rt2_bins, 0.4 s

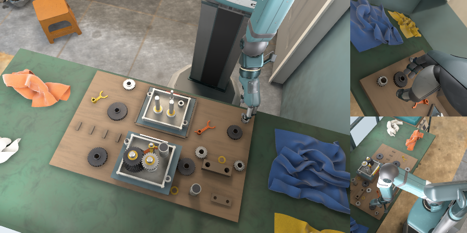R 423 198 121, 0 -1 -100, 89 45 0, 39, tips 15 20 124, 24 74 125, 7 74 125. Base. Camera 864 81 858, -38 -13 -92, -38 93 3

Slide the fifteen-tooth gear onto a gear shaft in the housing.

0 125 144 104 128 130 137 151 128 128 128 128 128 128 128 128 128 128 128 128
